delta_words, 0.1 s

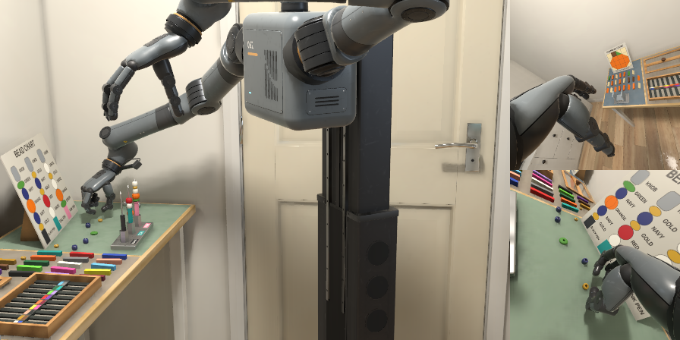R -500 612 2022, -4 100 -5, -76 -6 -64, 11, tips 17 27 108, 26 65 109, 6 44 75, -13 40 66. L -192 169 1156, -6 100 -1, 92 6 38, 96, tips 17 13 122, 29 -106 123, 6 -107 125, -18 -107 121. Base. Camera 639, -1 23 97, 100 2 0

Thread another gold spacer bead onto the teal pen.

R right 1 down 16 near 2 tipaway 0 open 1t500500500i500500500m500500500r500500500 L right 0 B500500500
